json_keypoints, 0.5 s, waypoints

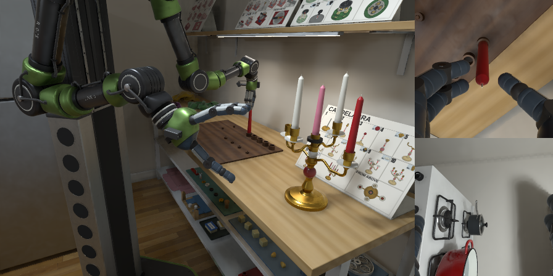R 437 -285 343, 97 -18 -14, 14 -2 99, 126, tips 0 -75 146, 12 74 147, -12 74 147. L 381 671 189, 0 0 -100, 21 98 0, 30, tips 0 24 146, 12 -23 147, -12 -23 147. Base. Camera 504 -754 535, -23 90 -36, 97 25 0
{"right": {"points": [319.8, -262.9, 359.2, 426.7, -283.0, 270.3, 446.6, -286.0, 415.0], "thumb": [0.0, -74.9, 145.6], "index": [11.5, 73.7, 146.7], "middle": [-11.5, 73.7, 146.7]}, "left": {"points": [381.0, 671.4, 308.9, 386.2, 695.8, 188.9, 375.6, 646.7, 188.9], "thumb": [0.0, 24.2, 145.8], "index": [11.5, -23.1, 146.9], "middle": [-11.5, -23.3, 146.5]}, "base": [0.0, 0.0, 0.000]}

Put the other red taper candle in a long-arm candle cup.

{"right": {"points": [319.8, -262.5, 359.3, 426.7, -282.5, 270.4, 446.6, -285.7, 415.1], "thumb": [0.0, -74.8, 145.6], "index": [11.5, 73.6, 146.7], "middle": [-11.5, 73.6, 146.7]}, "left": {"points": [380.7, 672.1, 281.4, 384.1, 685.5, 161.3, 377.9, 656.9, 161.5], "thumb": [0.0, 12.4, 145.8], "index": [11.5, -11.8, 146.9], "middle": [-11.5, -13.9, 146.5]}, "base": [0.2, 0.5, 0.000]}
